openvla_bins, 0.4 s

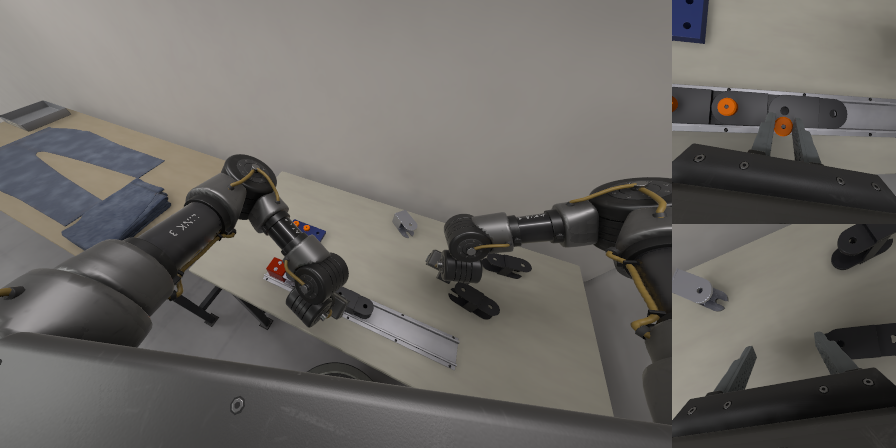R 338 134 705, 27 19 94, 84 43 -33, 82. L -1 211 660, 26 23 94, 83 44 -34, 24. Base. Camera 745, 0 -62 -79

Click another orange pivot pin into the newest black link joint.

170 120 136 127 163 175 190 128 128 128 128 128 128 29 128 128 128
